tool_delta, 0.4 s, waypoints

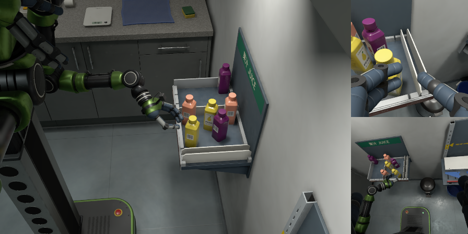R -236 386 590, 61 75 26, 20 17 -97, 126, tips 0 -75 146, 12 74 147, -12 74 147. L 5 993 907, 82 54 -16, -23 5 -97, 20, tips 0 19 145, 12 -18 147, -12 -18 147. Base. Camera 2090, 0 73 69, 100 0 0

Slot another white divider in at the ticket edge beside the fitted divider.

R501501501500500500500 L555526579514472487480t500490496i500508497m500509497 B500500500
